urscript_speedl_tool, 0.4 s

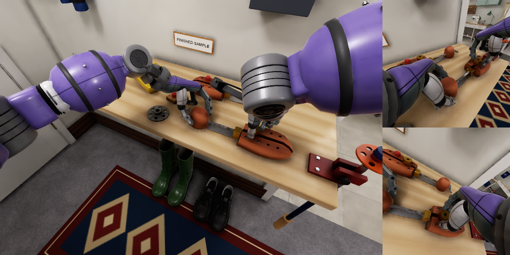R 166 349 298, 0 100 -1, 67 0 74, 29, tips 15 25 125, 23 69 125, 6 69 126, -10 40 65. L 22 374 371, 35 82 -45, -79 0 -62, 48, tips 16 -15 124, 24 -77 125, 7 -79 125, -11 -43 56. Base. Camera 404, 0 75 66, 100 0 0

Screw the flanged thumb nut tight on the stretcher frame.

speedl(in_tool([0.002, 0.001, -0.001, 0.01, 0.00, -1.91]), a=5) # right
rq_move(179) # right
set_thumb([0.000, 0.000, 0.000]) # right
set_index([0.000, 0.000, 0.000]) # right
set_middle([0.000, 0.000, 0.000]) # right
set_ring([0.000, 0.000, 0.002]) # right
speedl(in_tool([0.000, 0.000, 0.000, 0.00, 0.00, 0.00]), a=5) # left
rq_move(167) # left
set_thumb([0.000, 0.000, 0.000]) # left
set_index([0.000, 0.000, 0.000]) # left
set_middle([0.000, 0.000, 0.000]) # left
set_ring([0.000, 0.000, 0.000]) # left
set_base([0.000, 0.000, 0.000])
